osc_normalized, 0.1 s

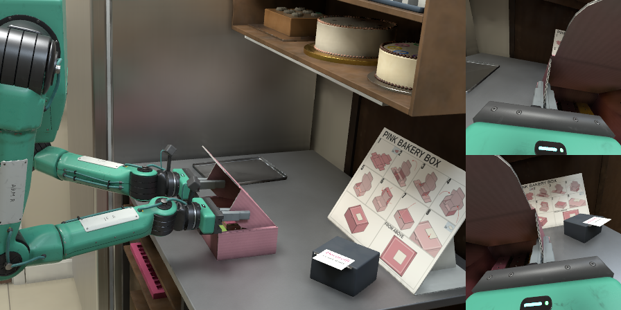R 553 -31 115, 99 12 -8, 12 -99 1, 2. L 532 162 117, 99 12 -7, 12 -99 1, 2. Base. Camera 175 -1440 794, 22 91 -34, 97 -22 5

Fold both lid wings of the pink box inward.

[0.002, -0.002, -0.001, 0.000, 0.000, 0.000, 1.00, 0.000, 0.000, 0.000, 0.000, 0.000, 0.000, 1.00, 0.000, 0.000, 0.000]
